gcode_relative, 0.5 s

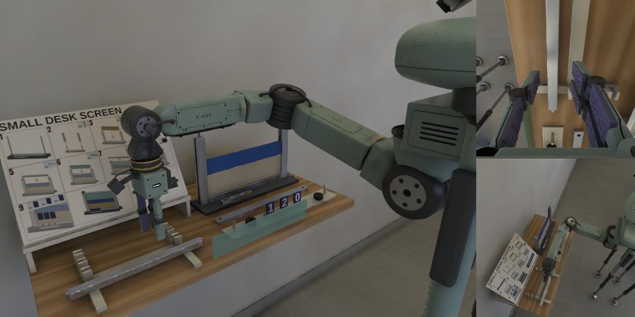R 612 402 901, 0 0 -100, 100 1 0, 42. Base. Camera -51 633 1310, 77 -54 -34, -59 -81 -3

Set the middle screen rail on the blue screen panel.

G91 G1 X-8.4 Y37.4 Z-9.3
